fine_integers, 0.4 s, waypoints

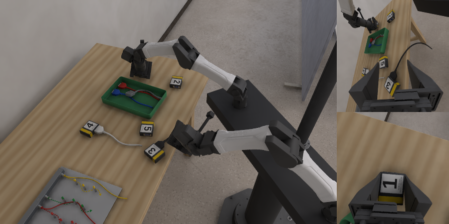R 371 -813 30, -14 -47 -87, -87 48 -12, 61. L 381 -226 139, -1 -83 -55, -67 42 -62, 75. Camera 724 499 1096, -24 -64 -73, -92 39 -4
37142,-81298,3047,13534,-23720,4900,6053,38073,-22566,13895,8877,-23399,12483,7469

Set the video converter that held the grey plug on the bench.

37344,-81683,2634,13535,-23724,4933,7500,38073,-22567,13895,8889,-23449,12574,7469
